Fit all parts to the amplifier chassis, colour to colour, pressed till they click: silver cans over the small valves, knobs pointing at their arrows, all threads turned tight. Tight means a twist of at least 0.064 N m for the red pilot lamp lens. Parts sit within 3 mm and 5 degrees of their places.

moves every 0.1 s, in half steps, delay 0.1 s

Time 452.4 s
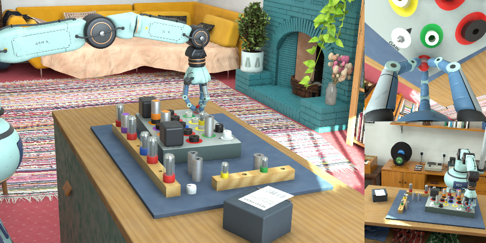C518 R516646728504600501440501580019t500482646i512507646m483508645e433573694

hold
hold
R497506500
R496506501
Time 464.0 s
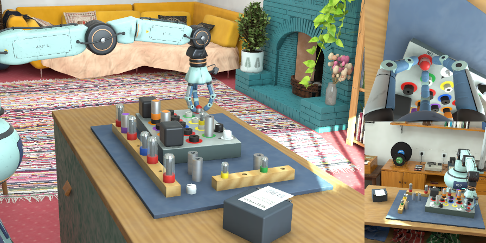C518 R516646728504600501534499406034t500475646i522513646m479512646e434578694

R502500499497394500500
R499500498496394498500
R499500498496398498500
R498498501496396501500
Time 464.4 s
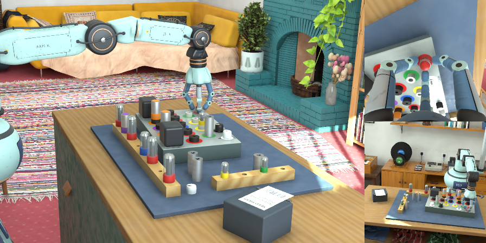C518 R516646728504600501591497459034t500475646i522513646m479512646e434578694

R501500502496394501500
R500502500494396499500
R499500498496396498500
R500500500497396500500
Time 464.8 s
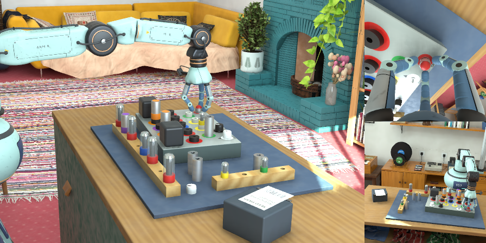C518 R517646728504600501593496537034t500475646i522513646m479512646e434579694

R500500500496396501500
R500502500494394499500
R500498500496396498500
R500498500497398500500
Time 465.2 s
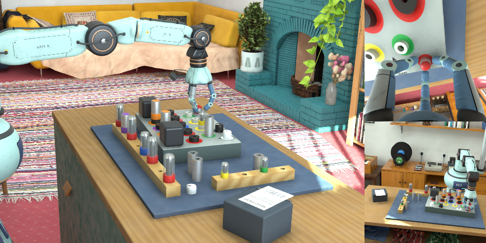C518 R517646728504600501538498592034t500475646i522513646m479512646e434578694

R500500500496396501500
R500502500494396499500
R500500500496396498500
R500500500496396498500
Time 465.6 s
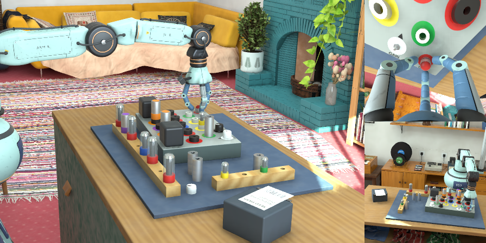C518 R516646728503600501461500592034t500475646i522513646m479512646e434579694

R500500500497424500500
R500500500498466501500
hold
R500500500
